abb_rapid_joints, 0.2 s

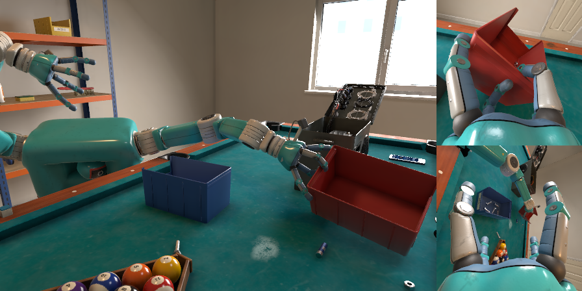R joints 128 24 -30 53 -63 83 -135, 448 116 375, -19 87 -45, 88 36 31, 126, tips 0 -73 123, 72 0 123, 0 72 123, -72 0 123. L joints 111 80 -94 47 -128 48 23, 693 743 165, 59 73 -35, 65 -18 74, 0, tips 0 10 112, 77 0 121, 0 -2 101, -86 0 116. Torso joints 140. Camera 1338 349 433, -95 17 -27, 17 99 0
T_ROB_R: MoveAbsJ [128.0,23.6,-29.6,52.9,-63.2,83.2,-135.1], vmax, fine, tool0;
T_ROB_R: g_MoveTo 126.1;
T_ROB_R: Set_thumb [0.0,-72.5,123.2];
T_ROB_R: Set_index [72.4,0.0,123.3];
T_ROB_R: Set_middle [0.0,72.4,123.3];
T_ROB_R: Set_ring [-72.4,0.0,123.3];
T_ROB_L: MoveAbsJ [111.3,79.7,-94.4,46.6,-128.1,48.1,23.0], vmax, fine, tool0;
T_ROB_L: g_MoveTo 0.0;
T_ROB_L: Set_thumb [0.0,10.4,111.6];
T_ROB_L: Set_index [77.1,0.0,120.7];
T_ROB_L: Set_middle [0.0,-2.0,101.1];
T_ROB_L: Set_ring [-86.0,0.0,115.9];
Set_torso [140.0];

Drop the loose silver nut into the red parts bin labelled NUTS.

T_ROB_R: MoveAbsJ [128.0,23.6,-29.6,53.1,-63.2,83.2,-135.1], vmax, fine, tool0;
T_ROB_L: MoveAbsJ [109.7,79.2,-94.5,46.4,-129.9,43.1,22.7], vmax, fine, tool0;
T_ROB_L: Set_thumb [0.0,3.9,105.3];
T_ROB_L: Set_index [75.0,0.0,121.7];
T_ROB_L: Set_middle [0.0,-1.6,104.8];
T_ROB_L: Set_ring [-78.6,0.0,120.3];
